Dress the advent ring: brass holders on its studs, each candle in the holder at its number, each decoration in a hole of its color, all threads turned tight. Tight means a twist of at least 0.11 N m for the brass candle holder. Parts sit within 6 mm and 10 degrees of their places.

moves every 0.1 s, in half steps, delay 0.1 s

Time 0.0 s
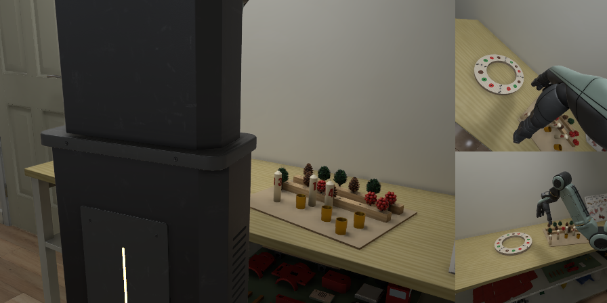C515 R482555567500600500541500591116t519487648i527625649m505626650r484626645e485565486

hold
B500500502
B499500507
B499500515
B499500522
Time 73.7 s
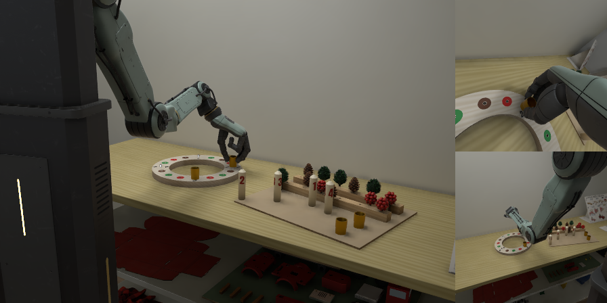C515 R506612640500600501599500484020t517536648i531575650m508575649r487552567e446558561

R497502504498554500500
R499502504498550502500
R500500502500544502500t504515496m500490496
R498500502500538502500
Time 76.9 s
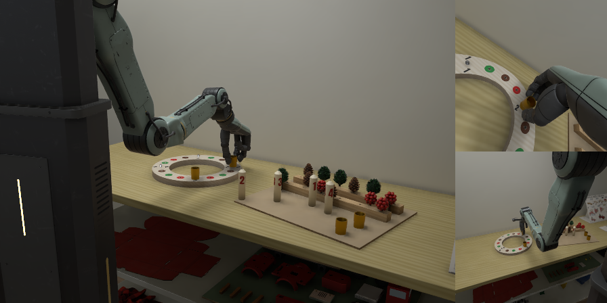C515 R506613640501600500554500584033t519530649i531582650m508582650r487548579e448569540

R500500500500440502500
R502500500500440502500
R502500500500438502500
R502500500500436502500
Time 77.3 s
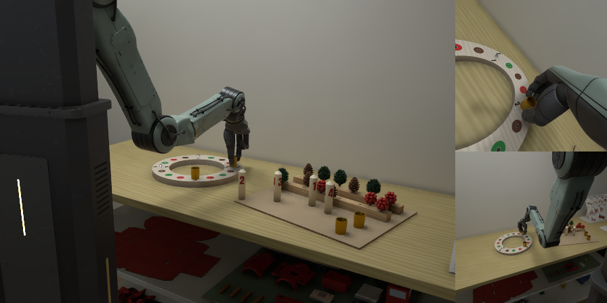C515 R506613640501600500511500599033t519530649i531582650m508582650r487548579e455566542

R502500500500434502500
R502500500500432502500
R502500500500434502500t500503500i500498500m500498500
R500500500500440502500t501504499i500499500
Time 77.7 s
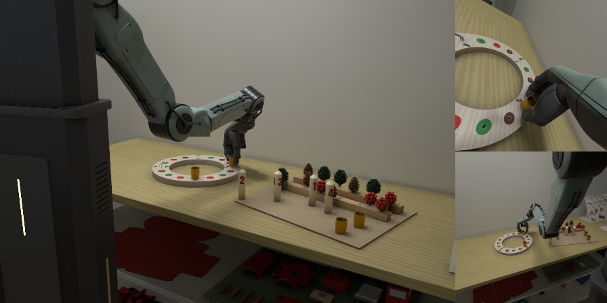C515 R506613640500600500461500592032t519531649i531581650m508581650r487548579e466558549

R500498500500450502500t500501500m500499500
R500498500500464500500t500503500i500497500m500497500
R500498500500480500500t500503500i500496500m500495500
R500500500500492500500t500504500i500496500m500495500
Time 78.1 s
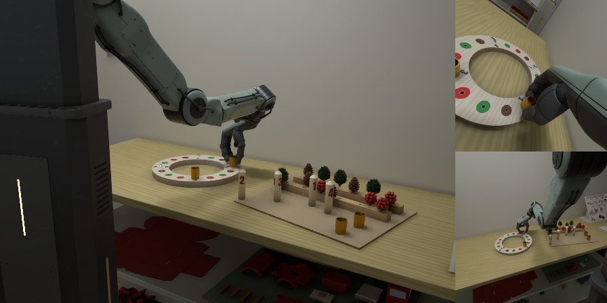C515 R506613640500600501436500577024t519535649i531578650m508577650r487548579e472551556

Rt500504500i499500500m500495500
R500500498t500502499i499498499m500498499
Rt501507498i499495499m500496498r500501498
R500500498498504500500t501509497i499494498m500495497r500500496
R500500498498512500500t501510497i499494498m500494497
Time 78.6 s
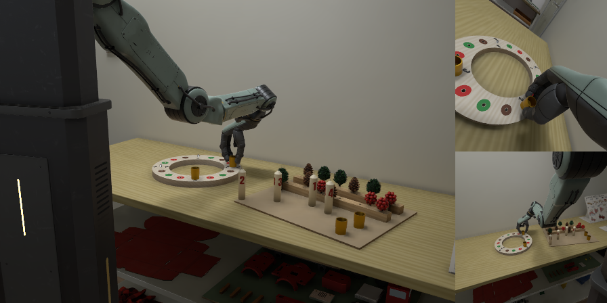C515 R506613640500600500437500577022t520536648i531578650m508576650r487549578e472551556

R500500498500522500500t501511497i499493498m500493497r500500497
R500498498502536500500t501512497r500500497
R500498498500550500500r500500497
R500498500500558500500r500501497
